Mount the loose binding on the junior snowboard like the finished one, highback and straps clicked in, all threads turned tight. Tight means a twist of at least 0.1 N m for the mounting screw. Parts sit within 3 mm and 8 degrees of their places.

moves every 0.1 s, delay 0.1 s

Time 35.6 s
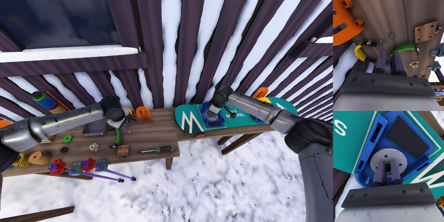C555 R574651351500600500437500422014e617585284 L443637325494599512452508413015e385571269 E494555

L504517490504539510500
L504523492504538510500
L503527494503529508500
L502525496502518505500
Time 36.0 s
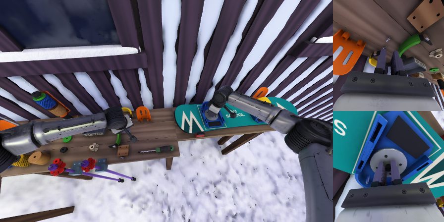C555 R574651351500600501437500422014e617584284 L444643321490597522413503451015e384571269 E494555

L501516498501509502500
hold
hold
hold
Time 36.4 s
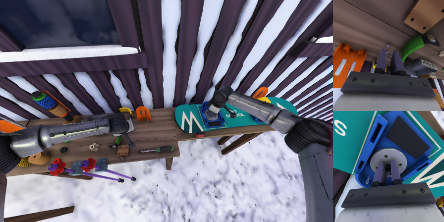C555 R574651351500600501437500422014e617584284 L445649321490596524408500461015e385574269 E494555

hold
L498502503499500501500
L496506508499500502500
L494512515498501504500
L492517521498502505500
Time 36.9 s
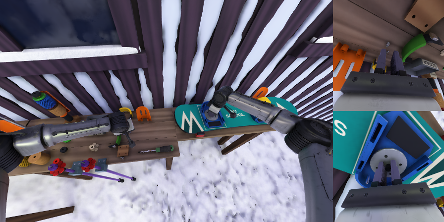C555 R574651351500600501437500422014e617584284 L444650323488597523408498461015e386574270 E494555

L492520522498502506500
L493520518498501505500
L496517510e512506508
L498513504
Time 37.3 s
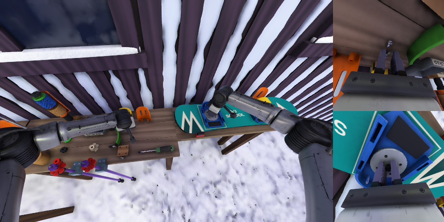C555 R574651351500600500437500422014e617584284 L441658330482596521407491463015e392578274 E494555

L499509501
L500507500
hold
hold
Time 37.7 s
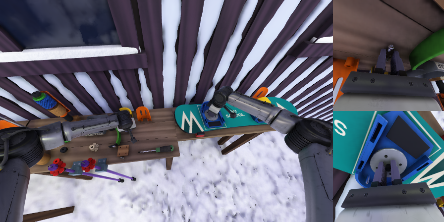C555 R574651351500600501437500422014e617584284 L440662331482596521407490464015e394580275 E494555

L500500500
hold
L500500500500500500484
hold
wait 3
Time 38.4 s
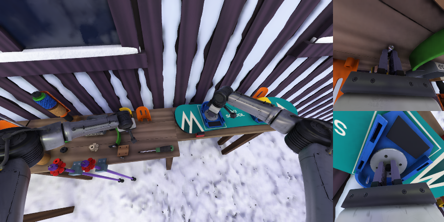C555 R574651351500600501437500422014e617584284 L440662331482596521407490463004e394580275 E494555

hold
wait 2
R500501500500501499512
hold
R500501500500500500500
